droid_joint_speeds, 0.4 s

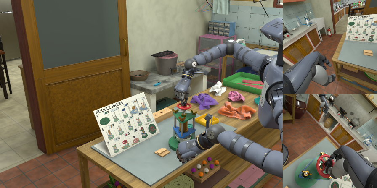R joints 106 54 -111 104 115 -46 -31, 511 -162 287, 0 -1 -100, 33 95 -1, 9, tips 15 31 124, 15 65 125, 7 44 63, -10 41 57, -22 41 51. L joints -19 73 10 130 58 -52 58, 441 300 234, 7 -42 -91, -99 -17 0, 15, tips 15 -26 124, 15 -68 125, 7 -43 74, -10 -40 66, -22 -39 59. Torso joints 787. Base. Camera 317 1412 978, 25 -89 -37, -97 -26 -3

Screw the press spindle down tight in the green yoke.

[0.41, -0.03, -0.47, 0.48, -1.38, 0.27, 2.42, 1.00, 0.000, 0.000, 0.000, 0.000, 0.000, 0.000, 0.000, 0.000, 0.000, 0.000, 0.003, -0.002, -0.001, 0.002, -0.002, 0.00, 0.00, 0.00, 0.01, 0.00, -0.01, 0.01, 0.84, 0.000, 0.000, 0.000, 0.000, 0.000, 0.000, 0.000, 0.000, 0.000, 0.000, 0.000, 0.000, 0.000, 0.000, 0.000, -0.001, 0.000, 0.000, 0.000]
